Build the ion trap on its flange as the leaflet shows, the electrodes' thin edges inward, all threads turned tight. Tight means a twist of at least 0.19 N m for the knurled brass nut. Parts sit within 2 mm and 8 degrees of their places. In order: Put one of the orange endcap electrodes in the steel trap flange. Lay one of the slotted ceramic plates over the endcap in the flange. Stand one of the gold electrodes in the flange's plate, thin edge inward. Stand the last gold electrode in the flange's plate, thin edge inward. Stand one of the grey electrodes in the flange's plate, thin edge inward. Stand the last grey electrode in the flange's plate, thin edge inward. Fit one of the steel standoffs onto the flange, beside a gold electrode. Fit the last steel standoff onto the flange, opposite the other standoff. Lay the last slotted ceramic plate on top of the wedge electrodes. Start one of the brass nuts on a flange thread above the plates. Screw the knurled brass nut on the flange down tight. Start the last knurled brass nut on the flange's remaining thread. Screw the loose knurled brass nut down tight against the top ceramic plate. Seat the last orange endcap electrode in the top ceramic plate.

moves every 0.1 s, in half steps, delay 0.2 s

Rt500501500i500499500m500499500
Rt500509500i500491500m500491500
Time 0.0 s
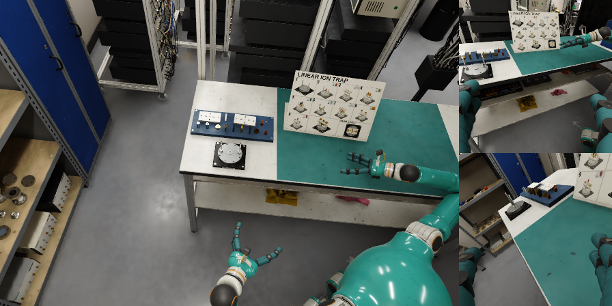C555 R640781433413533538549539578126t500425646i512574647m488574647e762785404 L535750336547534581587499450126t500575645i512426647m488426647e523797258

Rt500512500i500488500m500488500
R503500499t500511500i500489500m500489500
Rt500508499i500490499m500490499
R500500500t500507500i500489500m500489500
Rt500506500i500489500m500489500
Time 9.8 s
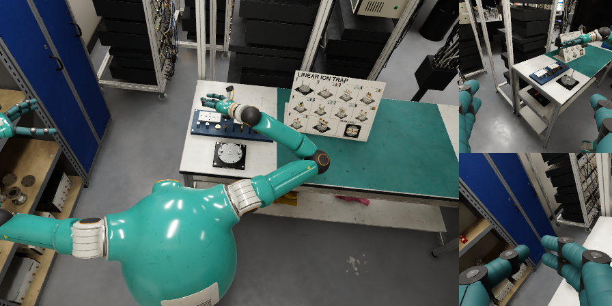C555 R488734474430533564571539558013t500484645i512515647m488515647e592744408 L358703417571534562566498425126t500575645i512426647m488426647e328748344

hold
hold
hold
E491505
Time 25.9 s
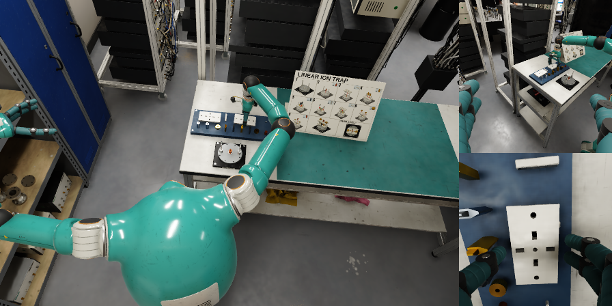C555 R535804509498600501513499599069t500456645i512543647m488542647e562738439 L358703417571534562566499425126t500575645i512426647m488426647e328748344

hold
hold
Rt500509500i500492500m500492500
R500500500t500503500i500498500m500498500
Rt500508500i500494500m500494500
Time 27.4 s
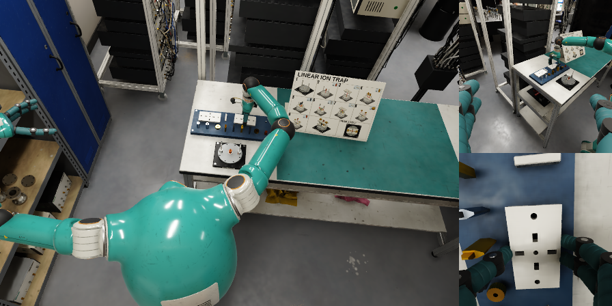C555 R535805509498600501513499599053t500465645i512535647m488535647e562738439 L358703417571534562566499425126t500575645i512426647m488426647e328748344

R491442473
R482434451500498500500
R474436430
R468446415499498498500
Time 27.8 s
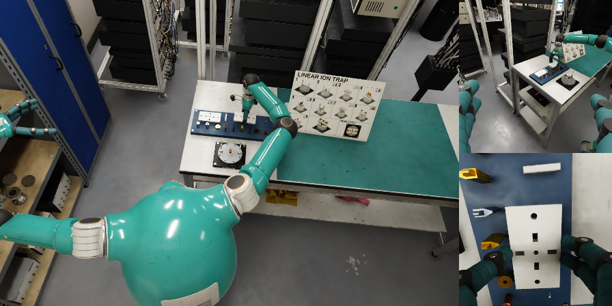C555 R534797507498600502513499599053t500465646i512535647m488535647e565734438 L358703417571534562566499425126t500575645i512426647m488426647e328748344

R466454407
R464462404497498499500
R463468402
R465478405497498499500
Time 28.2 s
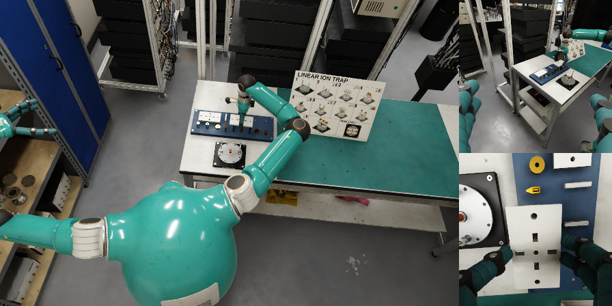C555 R527785490499600502511498599053t500465646i512535647m488535647e574726430 L358703417571534562566499425126t500575645i512426647m488426647e328748344

R467484414
R471494425498498501500
R475506438
R485514458
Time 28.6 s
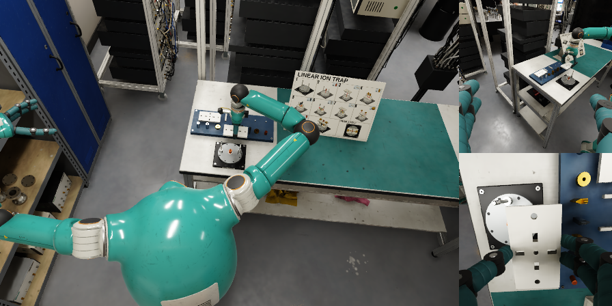C555 R519779469500600502510498600053t500465646i512535647m488535647e579722424 L358703417571534562566499425126t500575645i512426647m488426647e328748344

R493518481
R498516496
hold
R500502500500498500500
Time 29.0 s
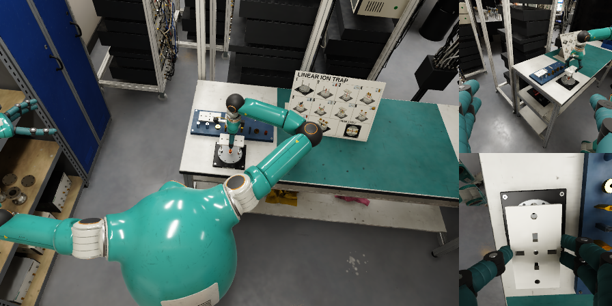C555 R516782460500600501509499600053t500465646i512535647m488535647e581721422 L358703417571534562566499425126t500575645i512426647m488426647e328748344

hold
hold
R500500500499500498500e498492501
R499502498
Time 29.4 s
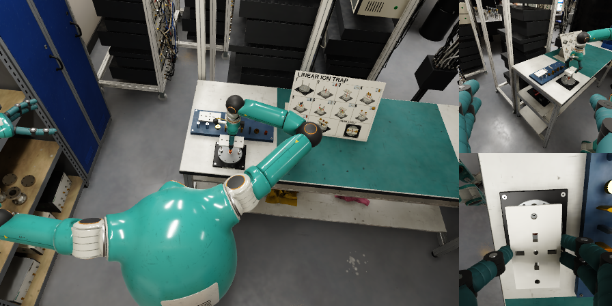C555 R516783460500600501508499600053t500465646i512535647m488535647e581722422 L358703417571534562566499425126t500575645i512426647m488426647e328748344

R498504501
R500508500
R500508500
R500506500
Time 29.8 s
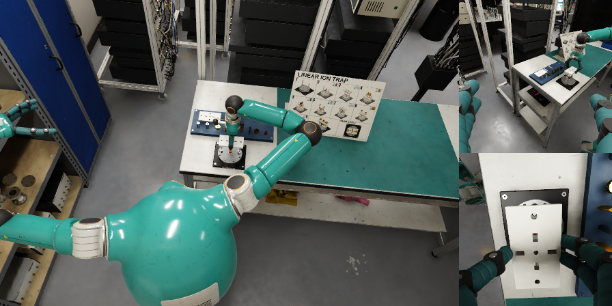C555 R515784460500600501508499600053t500465646i512535647m488535647e580721423 L358703417571534562566499425126t500575645i512426647m488426647e328748344

R500508500
R500512500
R500514500
R500512500
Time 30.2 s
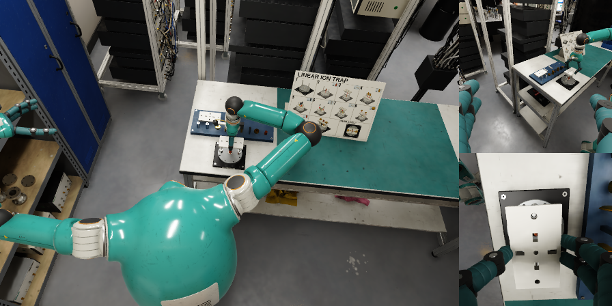C555 R516786460500600501508499600053t500465646i512535647m488535647e580721423 L358703417571534562566499425126t500575645i512426647m488426647e328748344

R500510500
R500508500
R500504500
hold
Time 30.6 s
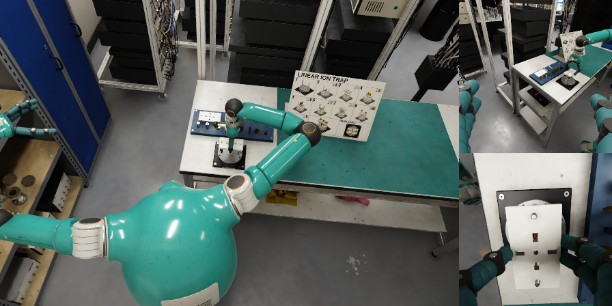C555 R516789460500600501508499600053t500465646i512535647m488535647e580723423 L358703417571534562566499425126t500575645i512426647m488426647e328748344

hold
R500506500
R500516500
R500528500
R500536500
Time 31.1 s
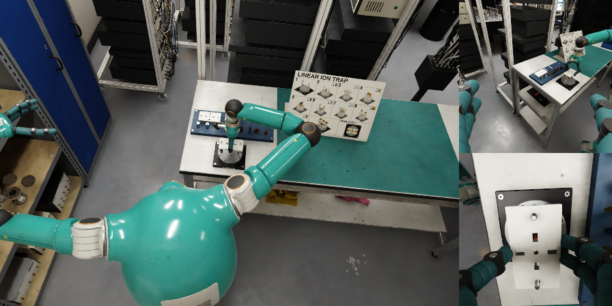C555 R516790460500600501508499600053t500465646i512535647m488535647e580723423 L358703417571534562566499425126t500575645i512426647m488426647e328748344

R500534500
R499526498
R500518500
R500514500
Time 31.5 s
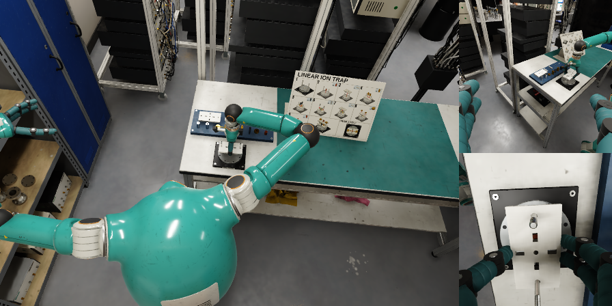C555 R516797460500600501508499600053t500465646i512535647m488535647e580726424 L358703417571534562566499425126t500575645i512426647m488426647e328748344

R500508500
R500504500
hold
hold
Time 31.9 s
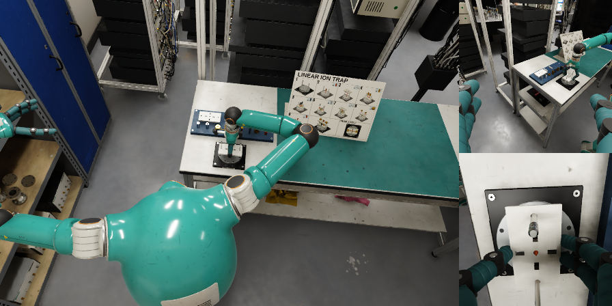C555 R516800460500600501508499600053t500465646i512535647m488535647e580727425 L358703417571534562566499425126t500575645i512426647m488426647e328748344

Rt500512497i500490498m500490498
Rt500504500i500497500m500497500
Rt500499500i500501500m500501500
Rt500498500i500502500m500502500
Rt500497500i500503500m500503500
Rt500496500i500504500m500504500
Rt500493500i500506500m500506500
Rt500495500i500504500
Rm500503500
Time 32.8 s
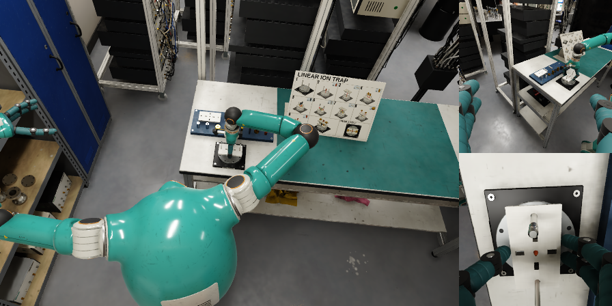C555 R516800460500600501508499600061t500461646i512539647m488539647e580727425 L358703417571534562566499425126t500575645i512426647m488426647e328748344

hold
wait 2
R500488500499506498500t500508500i500492500m500492500
R498474501499514498500t500512500i500488500m500488500
R498466505500524500500t500512500i500488500m500488500
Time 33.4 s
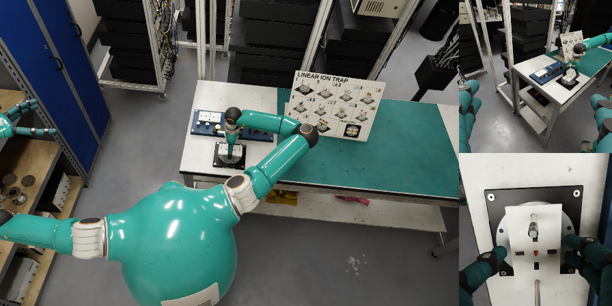C555 R516800460501600501509499600068t500457646i512542647m488542647e580727425 L358703417571534562566499425126t500575645i512426647m488426647e328748344

R499464507500532500500t500512500i500488500m500488500
R498466514500534500500t500513500i500488500m500488500
R497470520500534500500t500513500i500487500m500487500
R497474524500536500500i500492500m500491500
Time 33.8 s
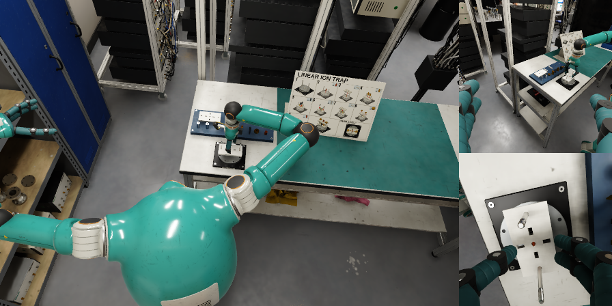C555 R515792461501600500528499596040t500471646i512528647m488529647e579725425 L358703417571534562566499425126t500575645i512426647m488426647e328748344

R496476527500536500500t500505498i500495499m500496499
R495480530501534502500t500504500i500496500m500496500
R494484532501534502500t500504499i500496499m500496499
R493486535500536500500t500509497i500493498m500493498
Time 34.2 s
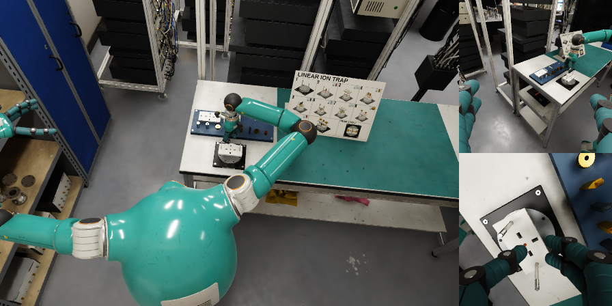C555 R514787466501600500553500585019t500482645i512518647m488519647e577724426 L358703417571534562566499425126t500575645i512426647m488426647e328748344

R493490535500536500500t500501500i500499500m500499500
R496494536502536499500t500505499i500496499m500496499
R494496537502534499500t500496502i500501501m500501501e481498516
R494498537500534500500
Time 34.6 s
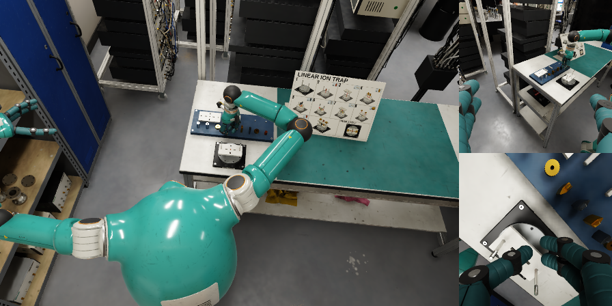C555 R513784474500600500574500568009t500488644i512514646m488514646e574725430 L358703417571534562566499425126t500575645i512426647m488426647e328748344

R494500537500536500500i500502501
R496504536500536500500
R493506535502534499500
R493508535502534499500
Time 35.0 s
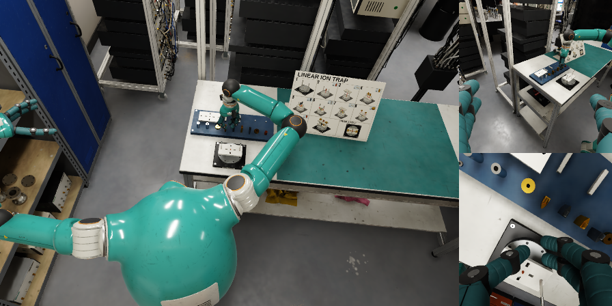C555 R512784482500600500589500545012t500485645i512514646m488514646e570726434 L358703417571534562566499425126t500575645i512426647m488426647e328748344

R495512534502536499500
R496518531500536500500
R497524529501534502500
R497530521503534501500
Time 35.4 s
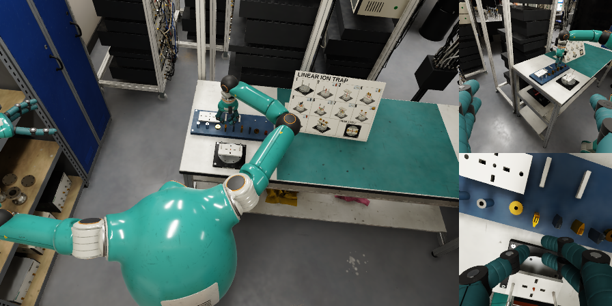C555 R511786490500600500598500520013t500484645i512515647m488514646e565728437 L358703417571534562566499425126t500575645i512426647m488426647e328748344

R498530514502534499500
R497526508500524500500
R499522503500512500500
hold
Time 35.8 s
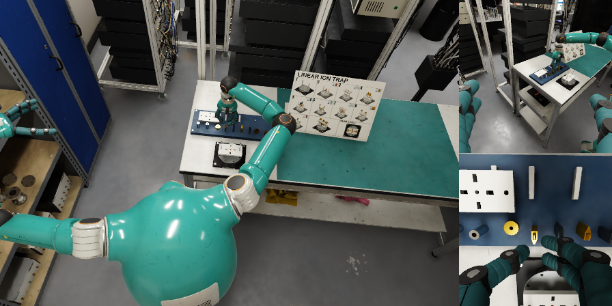C555 R510792494500600501600500495013t500484645i512515647m488514646e562731439 L358703417571534562566499425126t500575645i512426647m488426647e328748344

R500504500
hold
hold
R498510501
R499522503
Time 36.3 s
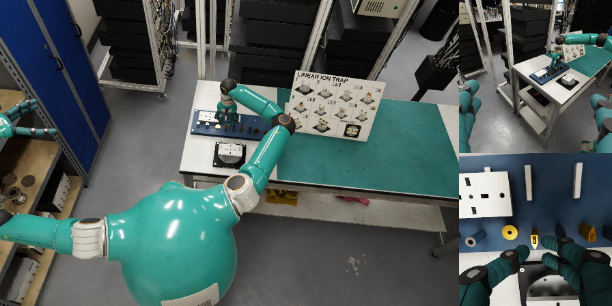C555 R510794494500600501600500492013t500484645i512515647m488514646e561732440 L358703417571534562566499425126t500575645i512426647m488426647e328748344

R499526503
R500522500
R500518500
R500512500
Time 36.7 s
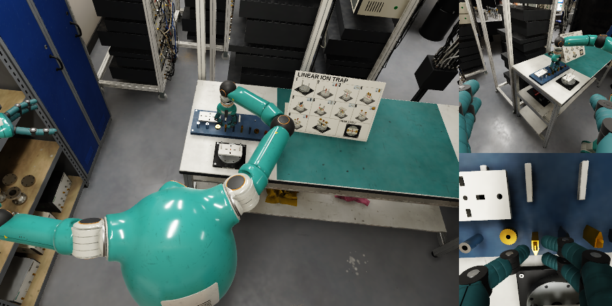C555 R510799495500600501600500492013t500484645i512515647m488514646e561734440 L358703417571534562566499425126t500575645i512426647m488426647e328748344

R500506500
hold
hold
hold
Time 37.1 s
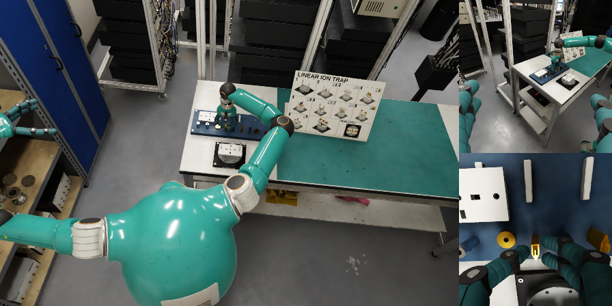C555 R510801495500600501600500492013t500484645i512515647m488514646e561735440 L358703417571534562566499425126t500575645i512426647m488426647e328748344

Rt500505500i500495500m500496500
hold
Rt500505500i500495500m500495500
Rt500505500i500495500m500495500
Rt500500499i500499500m500495500
Rt500500499i500500499m500495500
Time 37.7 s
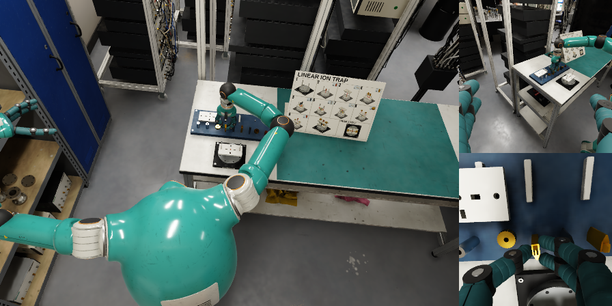C555 R510801495500600501600500492005t500488646i512511647m488510646e561735440 L358703417571534562566499425126t500575645i512426647m488426647e328748344

Rt500505498i500495498m500498499
Rt500511496i500492497m500497498
Rt500514495i500490497m500495497
Ri500490496m500493496
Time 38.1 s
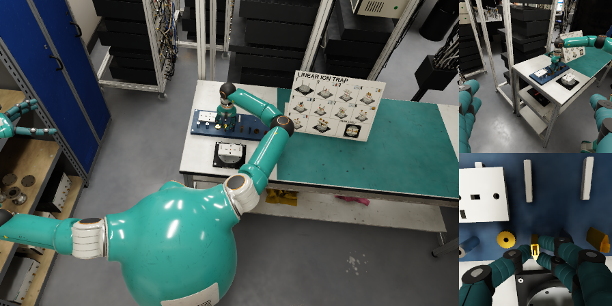C555 R510801495500600501600500492004t500488646i512511647m488508647e561735440 L358703417571534562566499425126t500575645i512426647m488426647e328748344

R500492500t500511495
R500480500
R500470496500492500500m500492497
R501470488500476500500
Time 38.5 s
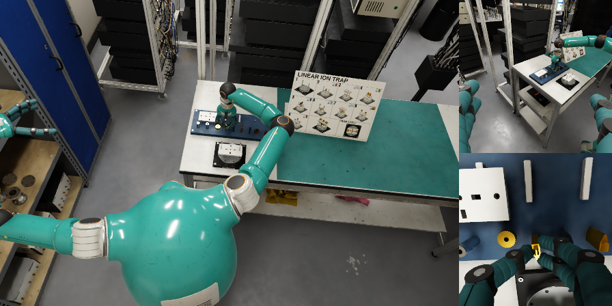C555 R510800495500600501600500492002t500490645i512511647m488509646e561735440 L358703417571534562566499425126t500575645i512426647m488426647e328748344

R502476481500466500500
R502480477498464501500
R501482475498464501500
R501484475500464500500
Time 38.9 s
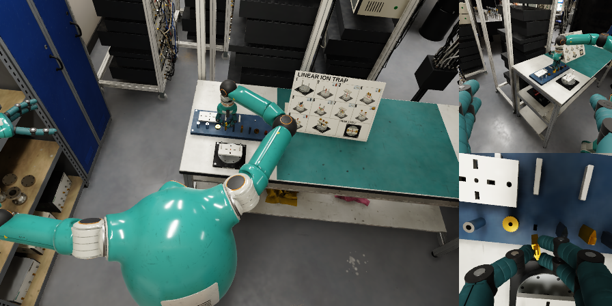C555 R510794492500600501599500510002t500490645i512511647m488509646e563732439 L358703417571534562566499425126t500575645i512426647m488426647e328748344

R502486472499464498500
R503488471499464498500
R502488470500462500500
R501488470498462501500
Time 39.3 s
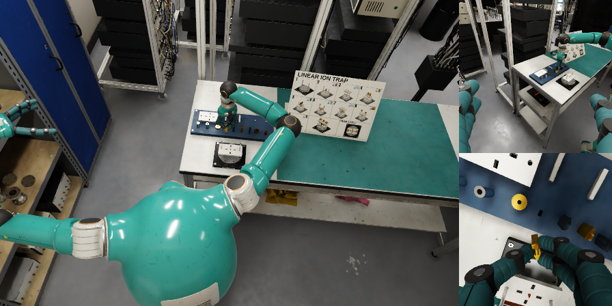C555 R510791486500600500593499537002t500490645i512511647m488509646e566730437 L358703417571534562566499425126t500575645i512426647m488426647e328748344

R501488470498464501500
R503490471500464500500e515482486
R503490471500464500500
R501490470500464500500
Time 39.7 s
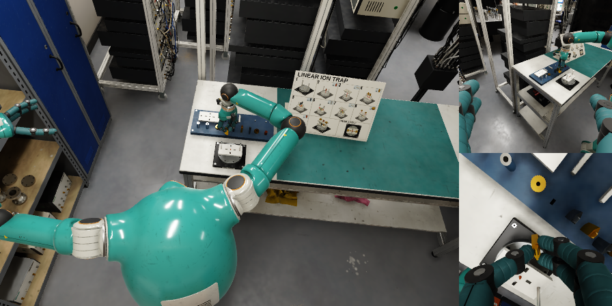C555 R511788479500600500579500562002t500490645i512511647m488509646e569728434 L358703417571534562566499425126t500575645i512426647m488426647e328748344

R500494469498464501500
R502492470498464501500
R502492470500464500500
R502494470500464500500
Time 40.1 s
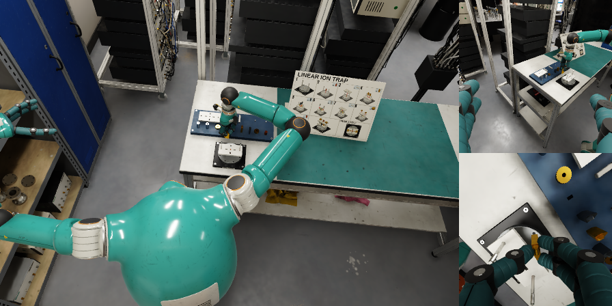C555 R511786473500600500559500581002t500490645i512511647m488509646e572726431 L358703417571534562566498425126t500575645i512426647m488426647e328748344

R501496470500464500500
R502496470500464500500
R502500470500464500500
R501506470498464501500
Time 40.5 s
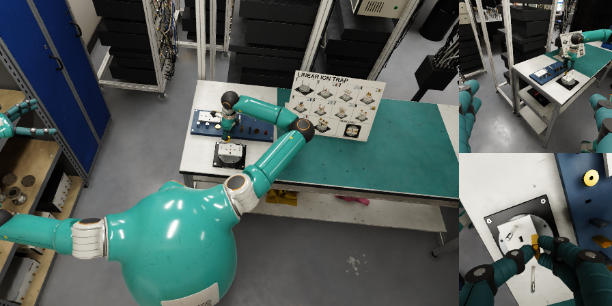C555 R512785466500600501534499594002t500490645i512511647m488509646e575724428 L358703417571534562566499425126t500575645i512426647m488426647e328748344

R502512477497470499500
R501516488499482498500
R500514496500490500500
hold
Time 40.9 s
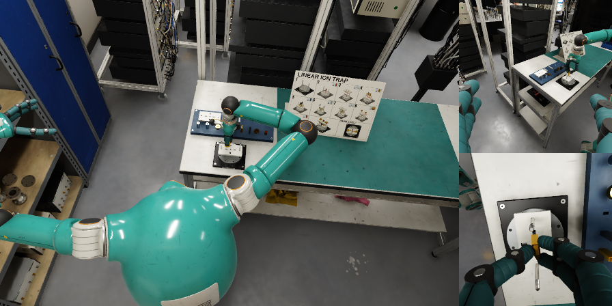C555 R512787460500600500511500599002t500490645i512511647m488509646e578724426 L358703417571534562566499425126t500575645i512426647m488426647e328748344

R500502500
hold
hold
R499502498505510502500
R499506498510518502500
